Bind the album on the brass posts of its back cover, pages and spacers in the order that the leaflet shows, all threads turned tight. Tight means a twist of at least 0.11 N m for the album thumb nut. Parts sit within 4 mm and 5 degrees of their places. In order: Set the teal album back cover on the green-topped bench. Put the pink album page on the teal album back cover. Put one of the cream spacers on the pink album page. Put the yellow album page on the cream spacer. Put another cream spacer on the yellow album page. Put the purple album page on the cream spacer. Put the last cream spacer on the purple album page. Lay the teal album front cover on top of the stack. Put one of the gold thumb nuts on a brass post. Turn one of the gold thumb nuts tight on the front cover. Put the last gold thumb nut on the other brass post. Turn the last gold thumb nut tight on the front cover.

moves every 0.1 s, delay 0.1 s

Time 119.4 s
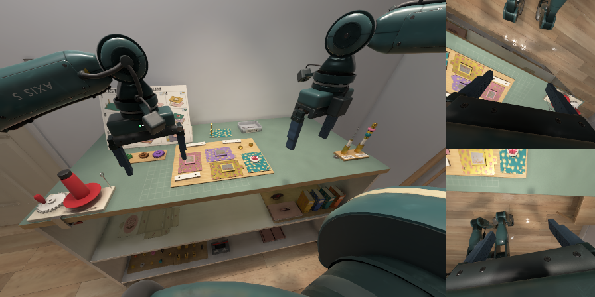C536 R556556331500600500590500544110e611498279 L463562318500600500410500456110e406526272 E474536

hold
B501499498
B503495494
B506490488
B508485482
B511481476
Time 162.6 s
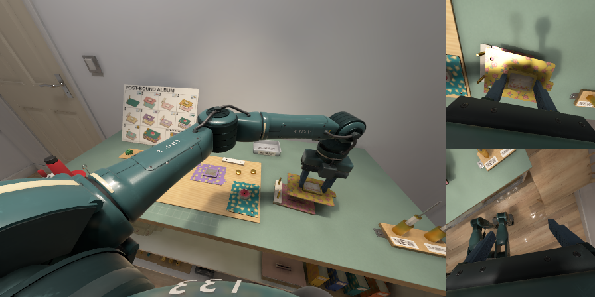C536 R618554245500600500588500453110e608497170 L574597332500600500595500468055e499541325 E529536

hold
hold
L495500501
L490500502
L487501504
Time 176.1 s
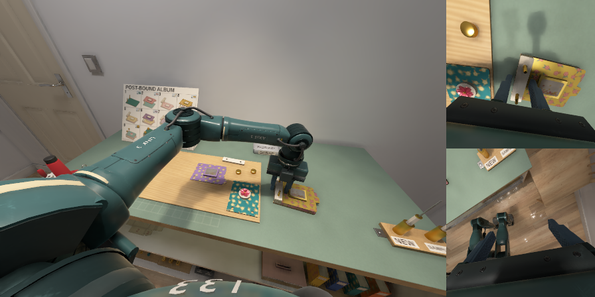C536 R618554246499600500588500453110e607497171 L552607338500600500595500468036e477545336 E529536

L495468503
L483470508500499500500
L466483514500498500500
L453495518499497500500
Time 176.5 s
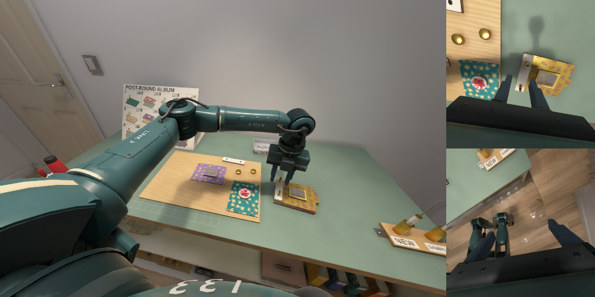C536 R618554245499600500588500453110e607497171 L547596340500600501595500469036e469539338 E529536

L448502520499497500500
L449505520500497500500
L449506520500497500500
L449505520500497500500
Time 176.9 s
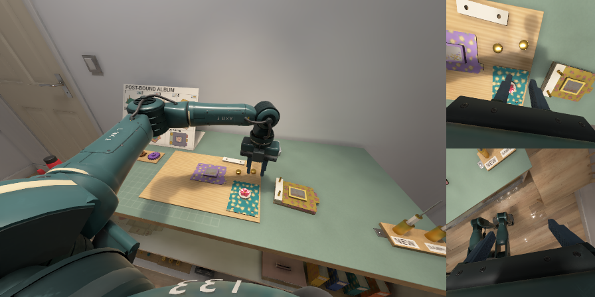C536 R618554245499600500588501453110e607497170 L525596348501600500596499473036e448541339 E529536

L448505521500497501500
L449505520500497501500
L451504519
L457503517500498500500
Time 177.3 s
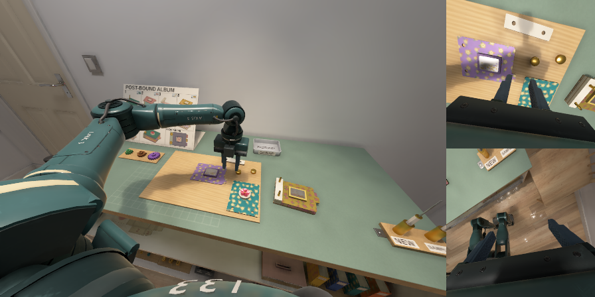C536 R618554246499600500588501453110e607497171 L504599356500600500597500477036e429542335 E529536

L465503514500498500500
L476503510
L487502505500499501500
L495501502e498497498
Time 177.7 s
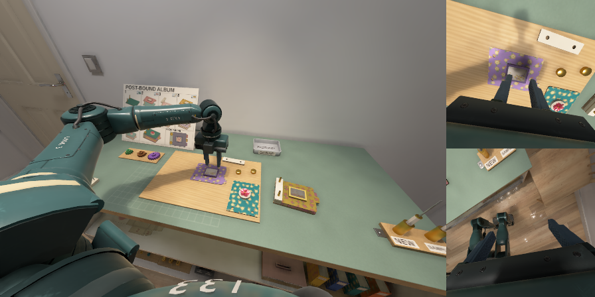C536 R618554245499600500588500453110e607497171 L491600361501600500598499479036e422543331 E529536

L498500501e501496500
hold
hold
hold
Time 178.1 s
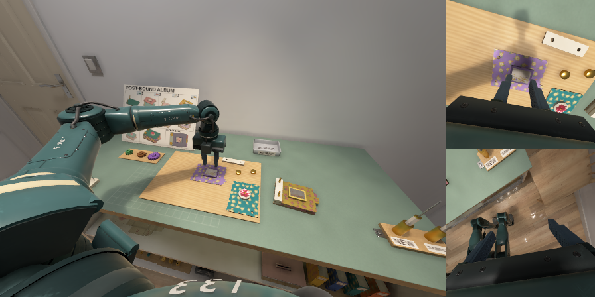C536 R618555246499600500588500453110e607497171 L490600362500600500598500480036e421542331 E529536

L500504499500500500536
L500508498
L500512497
L500513498
L499514498
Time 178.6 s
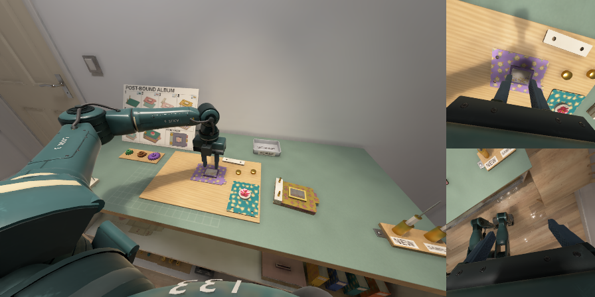C536 R618554245499600500588500453110e607497171 L490604361500600500598500480036e421544331 E529536

L500514499
L500513499
L500510500
L500506500
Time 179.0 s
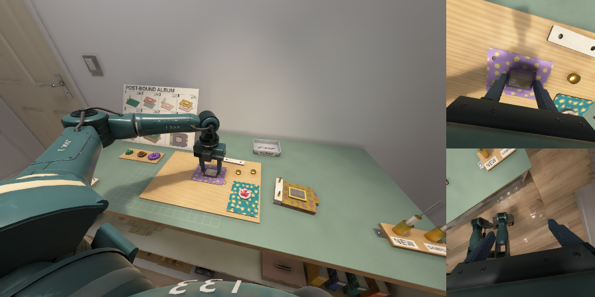C536 R618554246499600500588500453110e607497171 L489609361500600500598500480065e421546331 E529536

L500503500
hold
hold
L500500500
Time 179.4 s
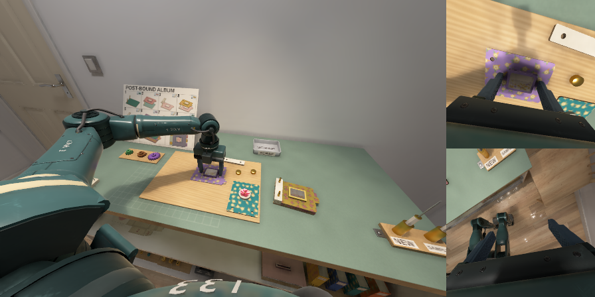C536 R618554245499600500588500453110e607497171 L489611361500600500598500480072e421546331 E529536

hold
L500500500500500500460
L500500500500500500460
L500500500500500500460
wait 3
L500500500500500500460
L500500500500500500460
L500500500500500500490
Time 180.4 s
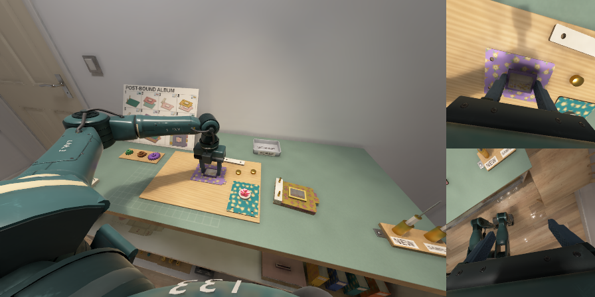C536 R618554245499600500588500453110e607497171 L489611361500600500598500480055e421546331 E529536

L500500500499500500490
L500499500499500500490
L500493500
L501484500
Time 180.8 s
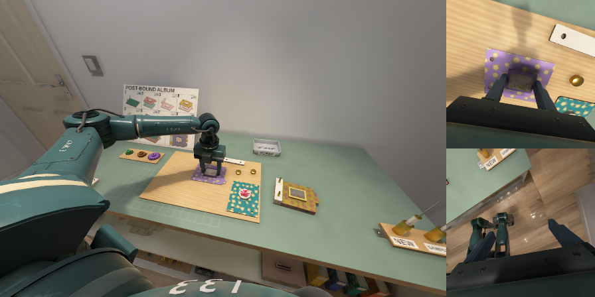C536 R618554246499600500588500453110e607497171 L489610361500600499598500480055e421546331 E529536

L507473498
L514468495
L529475490500501500500
L542486485500502500500
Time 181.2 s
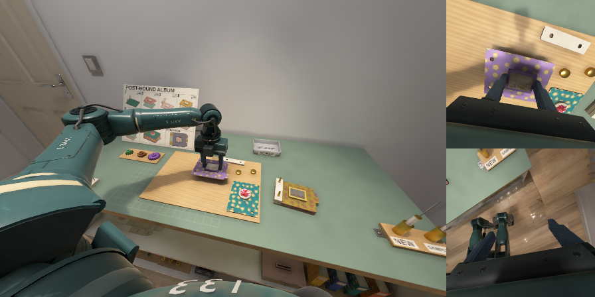C536 R618554245500600500588500453110e607497171 L494599359500600500598500480055e425542333 E529536

L550495482500502500500e540495513
L551499482500502500500e542494511
L551500482500502499500e545498509
L552500482500503499500
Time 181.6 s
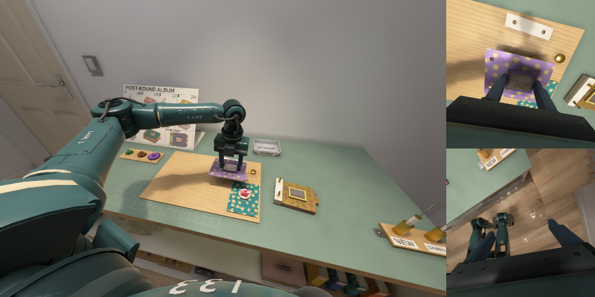C536 R618554245500600500588500453110e607497171 L514597352500600499597500477055e443541338 E529536

L552500482
L551500482501502500500
L551500482501502500500
L551500482500503499500
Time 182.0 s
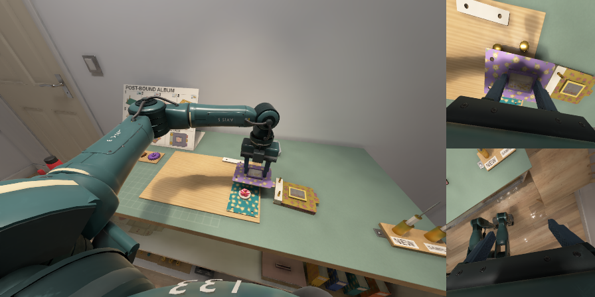C536 R618554245500600500588500453110e607497171 L536597345500600500596500473055e464541338 E529536

L551500482
L551500482500502500500
L550500482501502500500
L547500483501503499500
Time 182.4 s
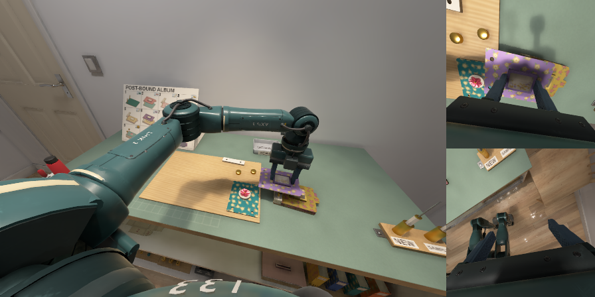C536 R618554245500600500588500453110e607497171 L558597337499600499595500470055e486541333 E529536

L539500486500502499500
L529500490
L518500494
L509500497
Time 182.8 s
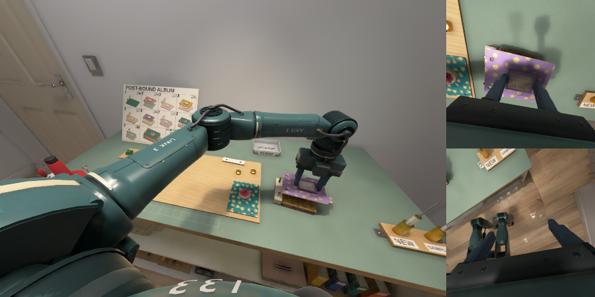C536 R618554245500600500588500453110e607497171 L573597332500600499595500468055e498542326 E529536

L503500499500501500500
hold
hold
L496500501
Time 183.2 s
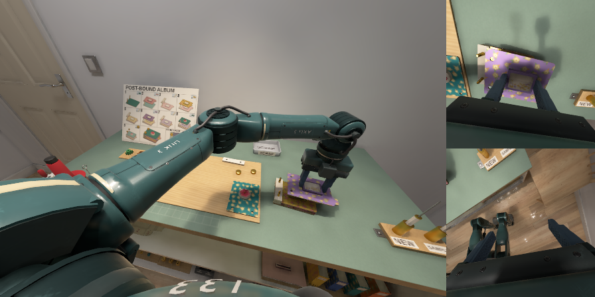C536 R618554245500600500588500453110e607497171 L574597332500600499595500467055e499542325 E529536

L491500502
L487501504
L486502504
L487503503500501500500
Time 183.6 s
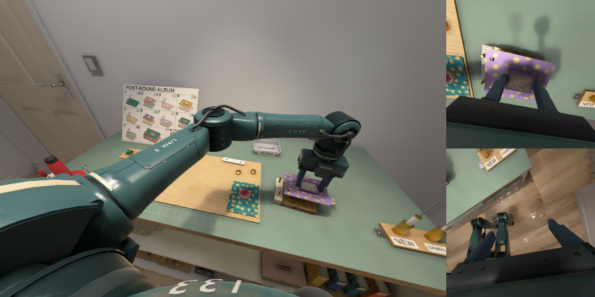C536 R618554245499600500588500453110e607497171 L570597333500600500595500467055e495542328 E529536

L489503502
L493503502
L497504501
L500505500
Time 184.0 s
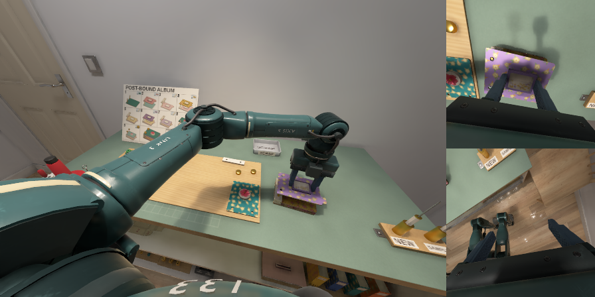C536 R618554245499600500588500453110e607497171 L566599334500600500594500467055e491543330 E529536

L500505500
L500506500
L500508500
L500510500
